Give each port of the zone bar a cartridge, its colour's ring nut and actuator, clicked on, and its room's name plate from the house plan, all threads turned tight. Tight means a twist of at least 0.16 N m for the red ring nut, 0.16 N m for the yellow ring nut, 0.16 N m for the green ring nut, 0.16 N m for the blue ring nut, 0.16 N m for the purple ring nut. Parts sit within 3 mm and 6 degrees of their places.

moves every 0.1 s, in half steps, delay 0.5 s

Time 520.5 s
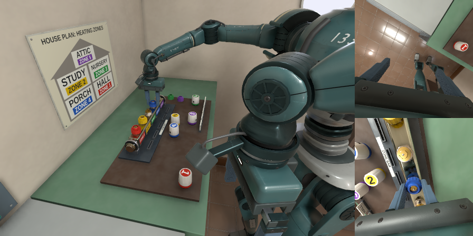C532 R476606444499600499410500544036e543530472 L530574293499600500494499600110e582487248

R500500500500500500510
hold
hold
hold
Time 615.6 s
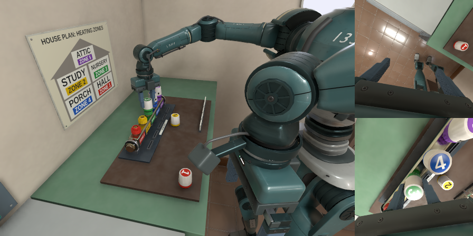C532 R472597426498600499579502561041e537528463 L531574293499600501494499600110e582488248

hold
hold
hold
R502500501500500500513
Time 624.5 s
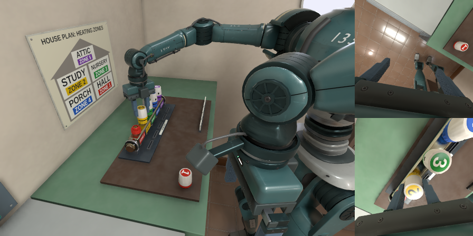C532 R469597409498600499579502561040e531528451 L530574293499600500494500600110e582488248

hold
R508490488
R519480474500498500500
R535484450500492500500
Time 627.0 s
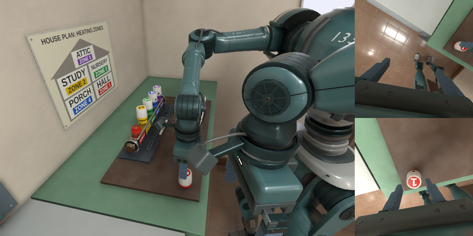C532 R511610346500600500526500597054e526534417 L530574293499600500494500600110e582488248

R502542501
R500542500
R500534500
R501522498
R501510498
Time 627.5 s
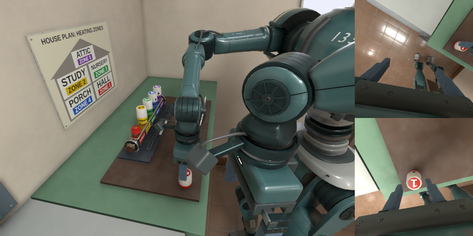C532 R511613346500600500526500597054e526535416 L530574293499600500494500600110e582488248

hold
hold
hold
R500500500500500500460
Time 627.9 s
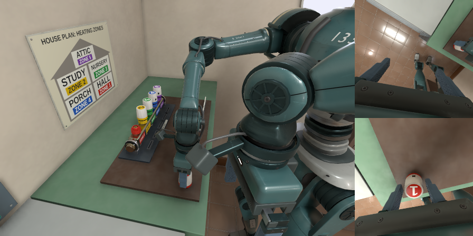C532 R511620346500600500526500597054e526539415 L530574293499600500494500600110e582488248

R500500500500500500460
R499500502500500500460
R500500500500500500460
R500500500500500500490
R500500500500500500490
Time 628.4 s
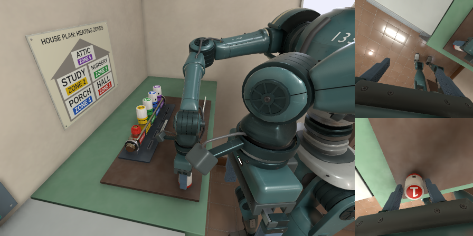C532 R511620346500600500526500597052e526540415 L530574293499600500494499600110e582488248

R496490505498500499490
R488474511
R471458526500504500500
R452448548502510501500
R439448562500518500500
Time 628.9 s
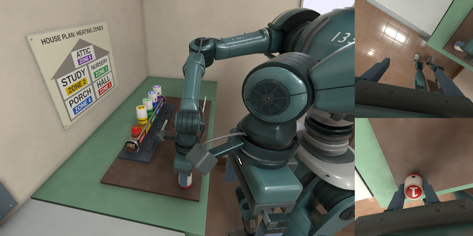C532 R511620346500600500526500597040e526540415 L530574293499600500494500600110e582488248

R430450570500526500500
R427454573500532500500
R424456575500534500500
R425458573500532500500
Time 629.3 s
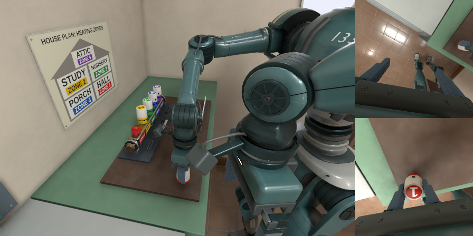C532 R507614350500600499528501596040e526535421 L530574293499600500494499600110e582488248

R427456573500532500500
R427456573500530500500
R427458573502524501500
R430466568502514501500
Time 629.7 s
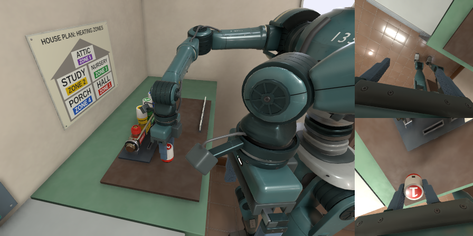C532 R492604365500600499546501589040e526530431 L530574293499600500494499600110e582488248

R437476562
R454492546
R478510524
R494516506
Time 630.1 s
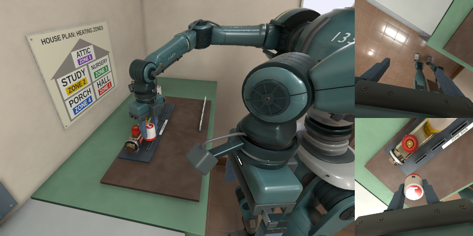C532 R477595380500600499564501577040e526527436 L530574293499600500494499600110e582488248

hold
hold
hold
R500506500
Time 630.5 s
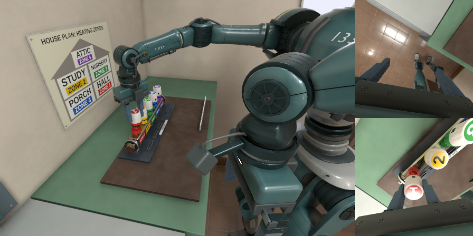C532 R465591392500600499567501574040e526528435 L530574293499600500494500600110e582488248

R500512500
R500516500
R500516500
R502518501
R502518501
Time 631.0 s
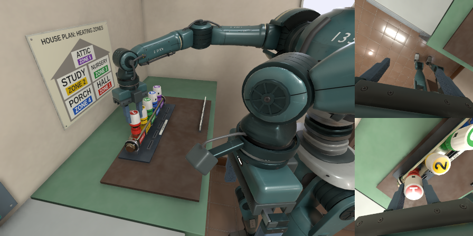C532 R465593392499600500567501574040e526528435 L530574293499600500494500600110e582488248

R500520500
R500526500
R500534500
R500540500
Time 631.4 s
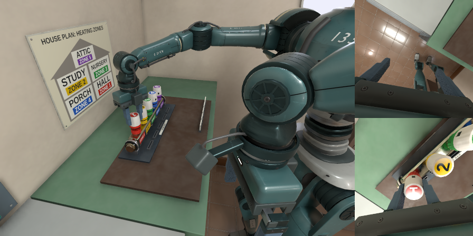C532 R465596392500600500567501574040e526530435 L530574293499600500494500600110e582488248

R500542500
R500536500
R499520502
R499506502
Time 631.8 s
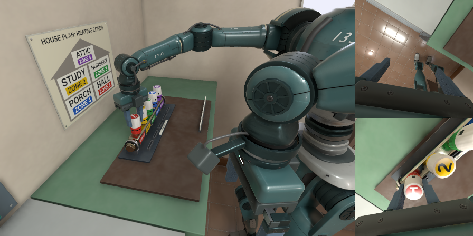C532 R465597392499600500567501574040e526531434 L531574293499600501494499600110e582487248

R500502500
hold
hold
hold
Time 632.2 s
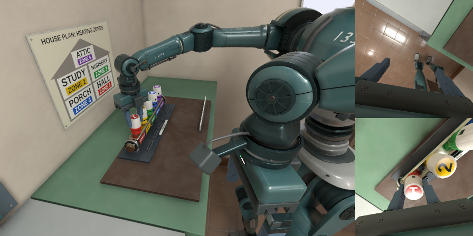C532 R465598392499600500567501574040e526531434 L531574293499600500494499600110e582488248

R500502500500500500512
hold
hold
hold
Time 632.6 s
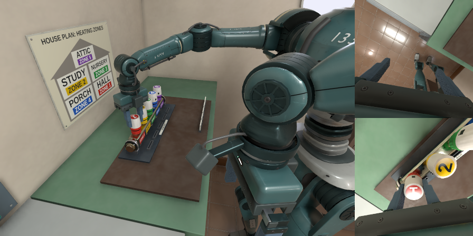C532 R465598392499600500567501574040e526531435 L530574293499600500494500600110e582488248

hold
hold
R500476500
R499452502
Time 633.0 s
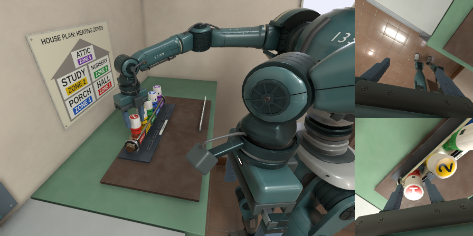C532 R465598392499600500567501574052e526531435 L530574293499600500494499600110e582488248

R501430503502496501500
R509430505503490503500
R531456516506482506500e513460546
R556496528508478509500e520472571
R580526538507478511500
R592536541505478510500
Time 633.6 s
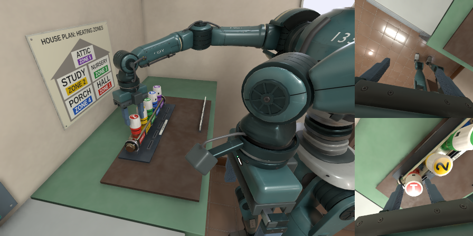C532 R465591392499600500567501574052e526527436 L530574293499600500494499600110e582488248

R601542544505476510500
R600538542505476510500
R600540542505476510500
R602540542505476510500
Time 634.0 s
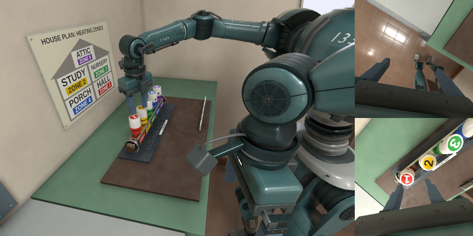C532 R473585396493600504557500582052e530520449 L530574293499600501494499600110e582487248

R601540544505476510500
R600540542505476510500e551514558
R602542542504482508500e554512557
R599540539500486506500
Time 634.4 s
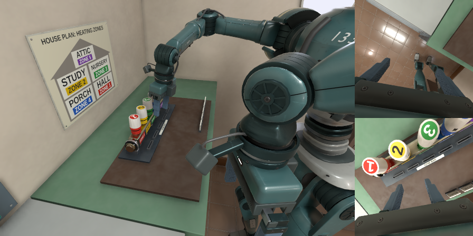C532 R494593405484598506543501590052e540521467 L530574293499600501494499600110e582487248

R585542535
R565542527
R537538516
R513530504
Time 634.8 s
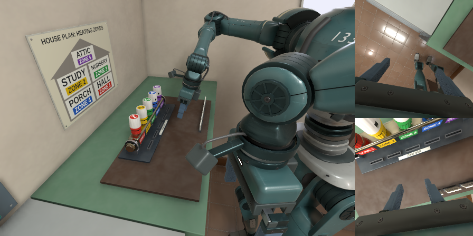C532 R514602414475597507527500596052e551524480 L530574293499600501494499600110e582488248

R502516501
hold
R500500500
hold
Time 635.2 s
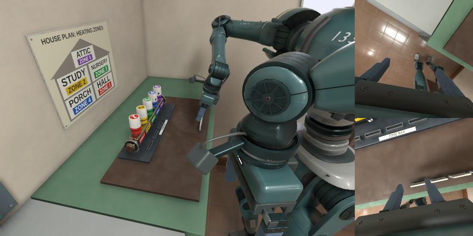C532 R531611421472596505522501597052e559530487 L530574294499600501494499600110e582487248

hold
hold
R500512500
R500524500
R500532500
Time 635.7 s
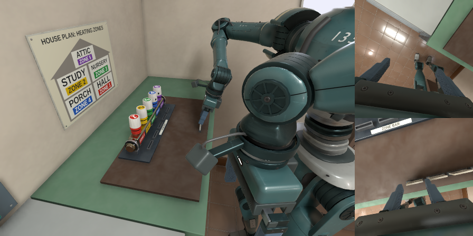C532 R531613421473596505522501597052e558531486 L530574293499600500494500600110e582487248

R499530502502498501500
R502524501
R500516500
R500508500
hold
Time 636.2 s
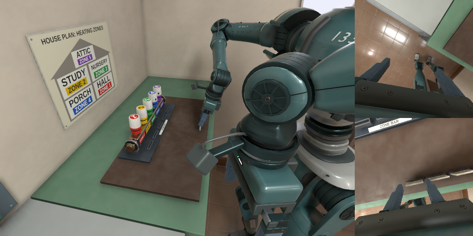C532 R531617421473596505522501597052e557533485 L530574293499600500494500600110e582487248

hold
hold
R500500500500500500460
R500500500500500500460
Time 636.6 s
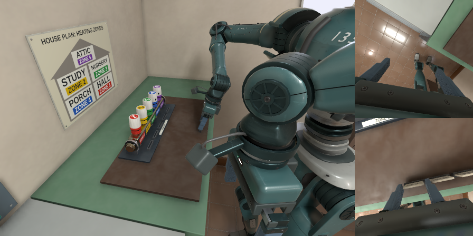C532 R531621421473596506522500598052e556534484 L530574293499600500494500600110e582487248

R500500500500500500460
R500500500500500500490
R500488500500500500490
R498466499500500500490
R487450496
R466446489e490466497
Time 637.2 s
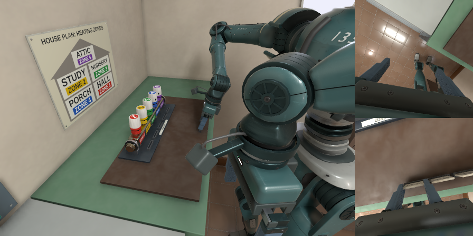C532 R531621421473596506522500598045e556534484 L530574293499600500494500600110e582487248

R437458480
R410472474499500502500
R393486468501500504500
R389494467502500507500
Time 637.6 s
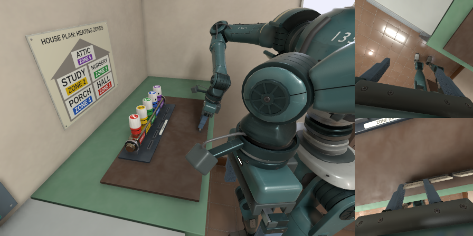C532 R531617421472596506522500598045e557532485 L530574293499600500494500600110e582487248

R385500464501500509500e445494441
R387502465
R395506467501500504500
R410514474
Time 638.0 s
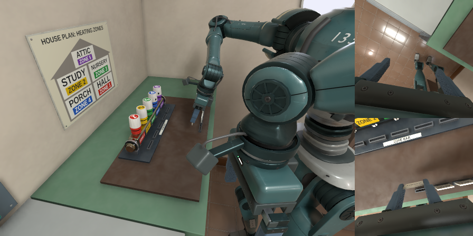C532 R516609417472596506522500598045e550527479 L530574293499600500494500600110e582488248

R435520482
R467524492
R490520497
hold
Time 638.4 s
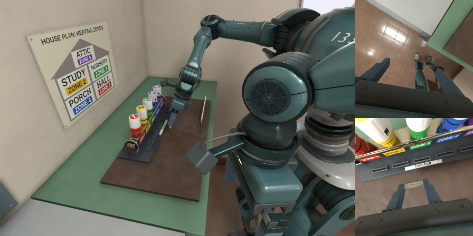C532 R493608410468595507522500598045e539527467 L530574293499600500494500600110e582487248

hold
hold
hold
R501508503
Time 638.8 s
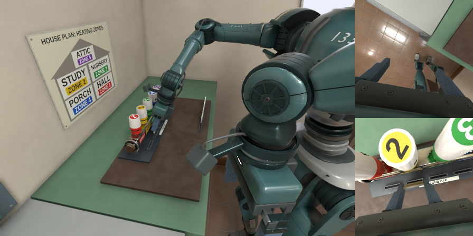C532 R481613406467594507522500598045e535530461 L530574293499600500494500600110e582487248

R501516503
R502520501
R500518500
R502516501
R503516499
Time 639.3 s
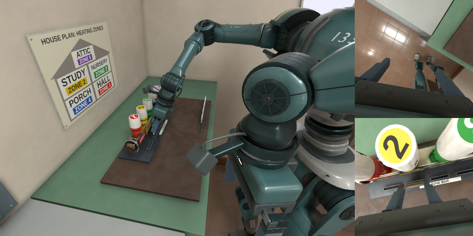C532 R481614406467594507522500598045e535530461 L530574293499600500494500600110e582487248

R503510499
hold
hold
R503502499500500500510
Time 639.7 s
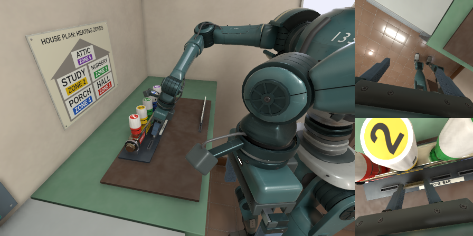C532 R482617406467594507522500598045e535532460 L530574293499600500494499600110e582488248

R503502499500500500507
hold
hold
hold
hold
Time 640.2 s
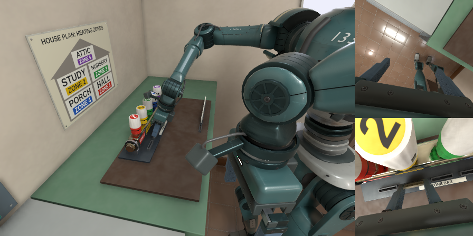C532 R482619406467594507522500598045e535533460 L530574293499600500494499600110e582488248

R511484497
R526468498
R543458503
R558460514
R574472532499500497500
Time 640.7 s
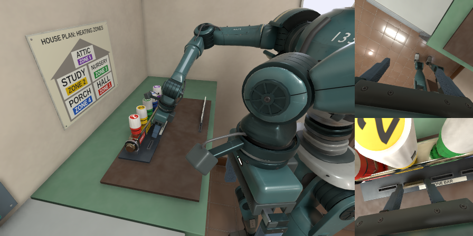C532 R482619406467594507522500598052e535533460 L530574293499600500494499600110e582488248

R583486549
R586494559499500496500e557488566
R588496561500500494500
R588498561498502493500
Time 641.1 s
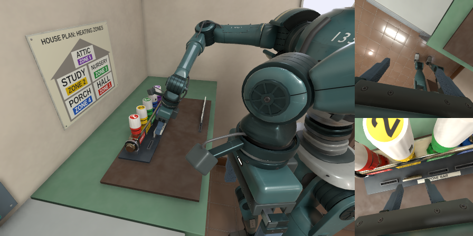C532 R489612406466594507522500598052e538529465 L530574293499600500494499600110e582488248

R588498561498502493500
R588500561500500494500
R586502559
R574510551501500498500
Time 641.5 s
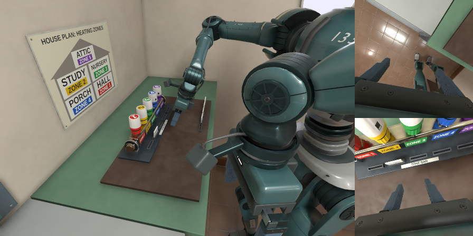C532 R506609417468595506521501598052e550527479 L530574293499600501494499600110e582488248

R557516539
R531520522
R512520510
R501514503
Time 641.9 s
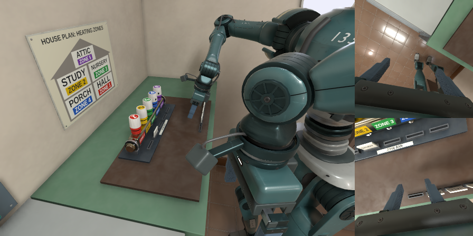C532 R524609429472596505522501598052e569528492 L530574293499600501494499600110e582488248

hold
hold
hold
R500512500
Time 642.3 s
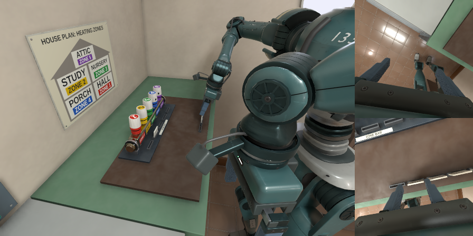C532 R534612436472596505522501598052e578530496 L530574293499600501494499600110e582488248

R500524500e495514496
R500530500e493520496
R500528500
R500522500
R502516501500498500500
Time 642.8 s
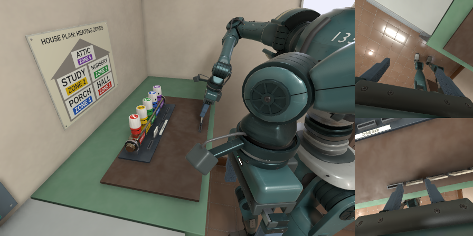C532 R534614436473596506522501598052e578531496 L530574293499600500494499600110e582488248

R500508500
hold
R500500500
hold
